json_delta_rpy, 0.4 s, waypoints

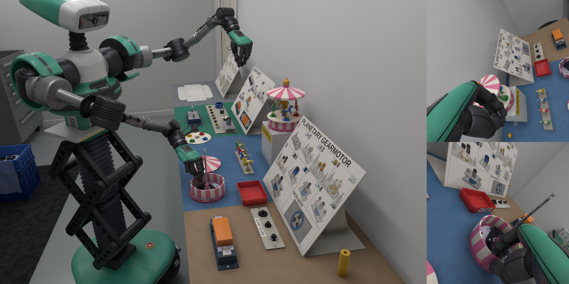R 474 46 841, 22 -12 -97, 89 -39 25, 2, tips 15 36 124, 25 53 125, 8 53 125, -10 43 56, -22 42 51. L 502 399 1212, 1 1 -100, -90 43 0, 0, tips 16 -43 123, 24 -52 125, 6 -50 125, -10 -42 60, -21 -40 55. Base. Camera 1063 -892 1512, -43 79 -43, 89 46 -4

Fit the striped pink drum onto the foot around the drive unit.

{"right": {"position": {"x": -0.2, "y": 0.1, "z": -0.9}, "rotation": {"roll": 0.1, "pitch": 0.3, "yaw": 0.3}, "grip": 0.15, "thumb": {"thumb_x": 0.0, "thumb_y": -5.3, "thumb_z": 0.0}, "index": {"index_x": -0.7, "index_y": 8.0, "index_z": -0.1}, "middle": {"middle_x": -0.6, "middle_y": 8.0, "middle_z": 0.0}, "ring": {"ring_x": 0.0, "ring_y": -2.6, "ring_z": 4.7}, "little": {"little_x": 0.5, "little_y": -2.1, "little_z": 4.6}}, "left": {"position": {"x": 0.6, "y": 0.2, "z": 0.4}, "thumb": {"thumb_x": -0.9, "thumb_y": -1.8, "thumb_z": -0.5}, "index": {"index_x": 0.3, "index_y": 0.6, "index_z": 0.0}, "middle": {"middle_x": -1.0, "middle_y": 0.0, "middle_z": -0.5}, "ring": {"ring_x": -0.1, "ring_y": 0.0, "ring_z": -0.6}, "little": {"little_x": 0.3, "little_y": 0.1, "little_z": 0.0}}, "base": {"forward": -0.2, "left": 0.3, "turn_left": 0.0}}
